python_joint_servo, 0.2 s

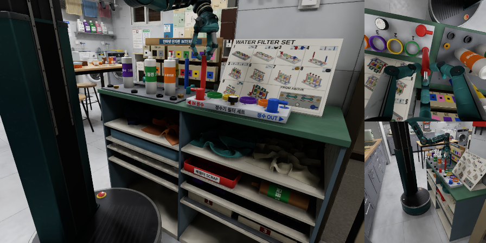R joints -45 20 83 -41 -104 -95, 418 242 948, 0 0 -100, -64 77 0, 20, tips 0 -19 150, 17 10 150, -15 8 151. Torso joints 824. Base. Camera 384 -621 983, -6 94 -35, 100 7 2
arm.servo_j([-0.790, 0.358, 1.456, -0.717, -1.814, -1.657])
arm.gripper.move(0.020)
arm.move_thumb(0.000, -0.019, 0.150)
arm.move_index(0.017, 0.010, 0.150)
arm.move_middle(-0.015, 0.008, 0.151)
torso.move(0.824)
base.move(0.000, 0.000, 0.000)

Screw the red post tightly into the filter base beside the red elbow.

arm.servo_j([-0.771, 0.249, 1.618, -0.609, -1.519, -2.115])
arm.gripper.move(0.024)
arm.move_thumb(0.000, -0.023, 0.152)
arm.move_index(0.020, 0.012, 0.152)
arm.move_middle(-0.018, 0.010, 0.153)
